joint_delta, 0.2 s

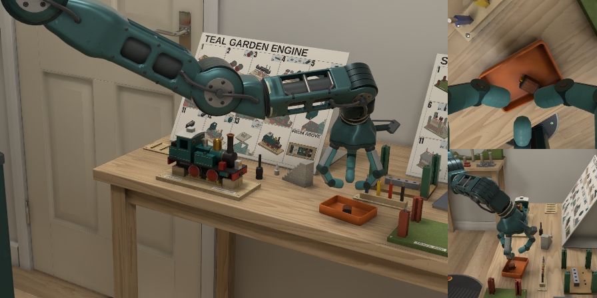R joints 36 54 43 37 -81 111, 596 -289 862, 1 0 -100, -84 -54 0, 28, tips 0 -22 136, 19 11 136, -20 11 136. Torso joints 637. Base. Camera -600 -1058 1433, 69 64 -33, 69 -73 2

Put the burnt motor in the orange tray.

R501511574495427554499t500500499i500500500m500500500 B500500500
